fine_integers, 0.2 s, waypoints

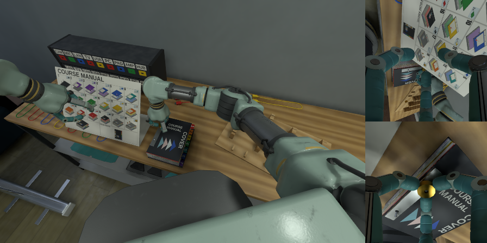R 539 -12 56, 0 0 -100, -31 -95 0, 22, tips 0 -19 132, 16 10 133, -16 10 133. L 546 255 234, 30 -34 -89, 94 25 23, 40, tips 0 28 147, 24 -14 146, -24 -14 146. Base. Head -13 52. Camera 100 -15 648, 60 -14 -79, -23 -97 0
53948,-1239,5643,-31011,5005,-45,2185,0,-1891,13248,1643,955,13266,-1628,951,13261,54580,25484,23439,16783,20826,-996,3999,0,2814,14669,2416,-1400,14643,-2417,-1400,14643,0,0,0,-2281,9086

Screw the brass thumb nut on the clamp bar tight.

53971,-1223,5708,-28979,12177,-21,295,0,-710,12484,-21,-1,11959,9,-23,12056,54600,25429,23443,16764,20772,-919,4146,0,2826,14707,2448,-1357,14702,-2449,-1356,14703,-35,-48,0,-2273,9080
